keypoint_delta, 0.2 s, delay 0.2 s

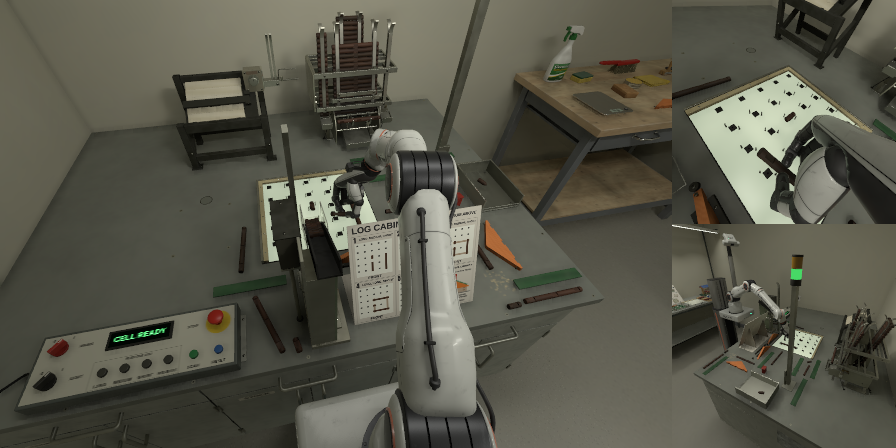R 34 767 747, -5 91 -41, -57 31 76, 2, tips 25 50 154, 26 82 156, 9 64 89, -14 61 79, -31 59 72. Base. Head -12 47. Camera 1642, 0 73 68, 100 0 0

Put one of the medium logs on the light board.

R442504476525523570519513552t501506498i501495497m500500500r500500500l501500501 B500500500 E501500
